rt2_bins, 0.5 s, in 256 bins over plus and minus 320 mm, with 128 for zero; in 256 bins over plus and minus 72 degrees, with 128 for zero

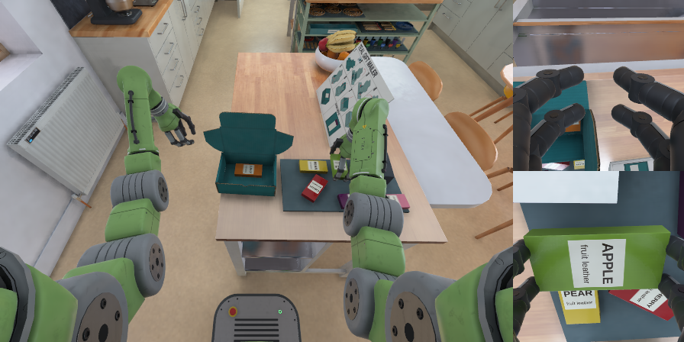R 588 -312 80, 1 3 -100, -100 9 0, 104, tips 18 -61 147, 18 59 147, -18 59 147, -18 -60 147. L 660 254 157, 13 -28 -95, 99 0 13, 23, tips 19 19 146, 18 -20 147, -18 -20 147, -18 20 147. Base. Head 0 55. Camera 108 0 731, 57 0 -82, 0 -100 0

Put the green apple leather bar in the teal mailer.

0 128 129 132 128 128 127 75 128 128 128 128 128 128 128 128 128 128 128 128 128 128 128 128 128 128 208 128 128 128 128 128 128 128 128 128 128 128 128 128 128 128 128 128
